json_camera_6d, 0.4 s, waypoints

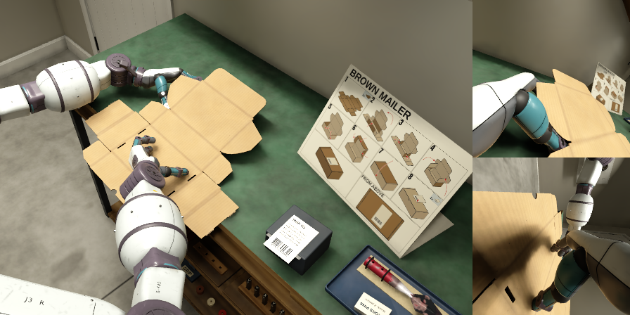R -200 0 1361, 53 -13 84, -77 -49 41, 119, tips 30 -11 152, 35 129 154, 5 130 155. L -153 -180 1528, 61 78 -13, -77 55 -32, 119, tips 25 15 152, 30 -130 154, 6 -130 155. Base. Camera 1866, -1 -68 -73
{"right": {"position": [-0.200, 0.000, 1.361], "rotation": [-0.356, 0.863, 0.358, -0.770, -0.488, 0.411], "gripper": 0.119, "thumb": [0.030, -0.011, 0.152], "index": [0.035, 0.129, 0.154], "middle": [0.005, 0.130, 0.155]}, "left": {"position": [-0.153, -0.180, 1.528], "rotation": [0.175, -0.295, -0.939, -0.772, 0.551, -0.317], "gripper": 0.119, "thumb": [0.025, 0.015, 0.152], "index": [0.030, -0.130, 0.154], "middle": [0.006, -0.130, 0.155]}, "base": [0.000, 0.000, 0.000]}

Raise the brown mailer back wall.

{"right": {"position": [-0.201, 0.018, 1.377], "rotation": [-0.364, 0.860, 0.357, -0.767, -0.495, 0.409], "gripper": 0.118, "thumb": [0.032, -0.007, 0.153], "index": [0.029, 0.128, 0.155], "middle": [0.005, 0.130, 0.155]}, "left": {"position": [-0.163, -0.177, 1.494], "rotation": [0.184, -0.289, -0.939, -0.771, 0.550, -0.320], "gripper": 0.119, "thumb": [0.020, 0.014, 0.152], "index": [0.030, -0.130, 0.154], "middle": [0.006, -0.130, 0.155]}, "base": [0.000, 0.000, 0.000]}
